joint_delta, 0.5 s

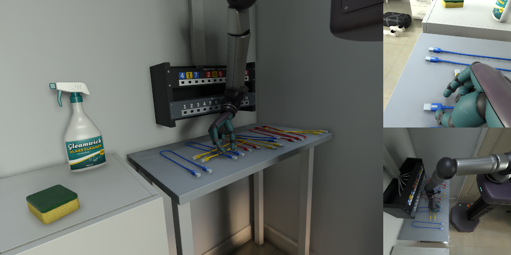R joints -15 90 -24 71 -102 -73 63, 453 128 814, -51 10 -85, 22 98 -1, 12, tips 15 28 124, 15 66 126, 6 44 74, -10 40 66, -21 39 60. Torso joints 870. Base. Camera -43 588 1031, 82 -53 -20, -56 -83 -8

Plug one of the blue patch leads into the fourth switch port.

R499527509494509515479501t500501500i500500500m500500499r500500500l500500500 B500500500
